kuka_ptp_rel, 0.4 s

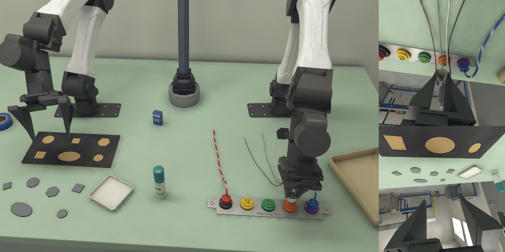R joints -16 -43 144 35 68 -22, 294 -316 113, 73 18 -66, -25 97 -1, 75. L joints 9 8 113 34 92 2, 417 250 53, 43 -2 -90, 10 99 2, 21. Camera 898 21 699, -74 0 -67, 0 100 0

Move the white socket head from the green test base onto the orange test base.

L: PTP_REL {A1 -0.68, A2 0.35, A3 1.11, A4 -1.34, A5 -0.32, A6 -1.25}
L: GRIP(16.1)
